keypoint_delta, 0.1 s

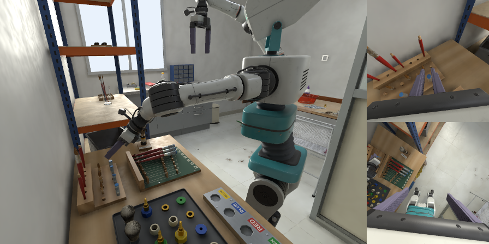R 95 -22 1067, 0 100 0, 62 0 78, 128. L -344 415 731, -71 71 -3, -4 0 100, 21. Base. Camera 1316, -1 34 94, 100 2 0

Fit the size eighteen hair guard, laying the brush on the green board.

R500500500 L500502500500501500500501500 B500500500
